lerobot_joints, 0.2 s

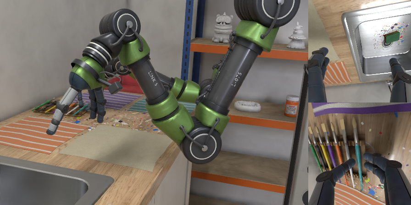R joints -19 21 93 163 53 15, 706 -45 940, 39 1 -92, -92 -10 -39, 17, tips 0 -18 145, 12 16 146, -12 16 146. L joints 29 16 133 -24 -108 -143, 458 460 1064, 25 0 -97, 22 97 6, 126, tips 0 75 145, 12 -74 147, -12 -74 147. Torso joints 607. Base. Camera 68 1146 1330, 28 -92 -27, -95 -30 5
{"right_j1.pos": -19.4, "right_j2.pos": 21.3, "right_j3.pos": 92.9, "right_j4.pos": 163.2, "right_j5.pos": 53.0, "right_j6.pos": 15.2, "right_grip.pos": 13, "right_thumb_x.pos": 0.0, "right_thumb_y.pos": -17.6, "right_thumb_z.pos": 145.2, "right_index_x.pos": 11.5, "right_index_y.pos": 16.1, "right_index_z.pos": 146.5, "right_middle_x.pos": -11.5, "right_middle_y.pos": 16.2, "right_middle_z.pos": 146.5, "left_j1.pos": 29.0, "left_j2.pos": 16.4, "left_j3.pos": 133.4, "left_j4.pos": -24.0, "left_j5.pos": -107.9, "left_j6.pos": -143.1, "left_grip.pos": 100, "left_thumb_x.pos": 0.0, "left_thumb_y.pos": 75.2, "left_thumb_z.pos": 145.4, "left_index_x.pos": 11.5, "left_index_y.pos": -74.1, "left_index_z.pos": 146.5, "left_middle_x.pos": -11.5, "left_middle_y.pos": -74.1, "left_middle_z.pos": 146.5, "t1.pos": 606.9, "forward.pos": 0.0, "left.pos": 0.0, "turn_left.pos": 0.0}

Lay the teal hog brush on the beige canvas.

{"right_j1.pos": -19.5, "right_j2.pos": 21.3, "right_j3.pos": 92.9, "right_j4.pos": 163.2, "right_j5.pos": 53.0, "right_j6.pos": 15.2, "right_grip.pos": 7, "right_thumb_x.pos": 0.0, "right_thumb_y.pos": -13.9, "right_thumb_z.pos": 145.1, "right_index_x.pos": 11.5, "right_index_y.pos": 11.1, "right_index_z.pos": 146.5, "right_middle_x.pos": -11.5, "right_middle_y.pos": 11.2, "right_middle_z.pos": 146.5, "left_j1.pos": 29.0, "left_j2.pos": 16.4, "left_j3.pos": 133.4, "left_j4.pos": -24.0, "left_j5.pos": -107.9, "left_j6.pos": -143.1, "left_grip.pos": 100, "left_thumb_x.pos": 0.0, "left_thumb_y.pos": 75.2, "left_thumb_z.pos": 145.4, "left_index_x.pos": 11.5, "left_index_y.pos": -74.1, "left_index_z.pos": 146.5, "left_middle_x.pos": -11.5, "left_middle_y.pos": -74.1, "left_middle_z.pos": 146.5, "t1.pos": 606.9, "forward.pos": -0.2, "left.pos": 0.0, "turn_left.pos": 0.0}
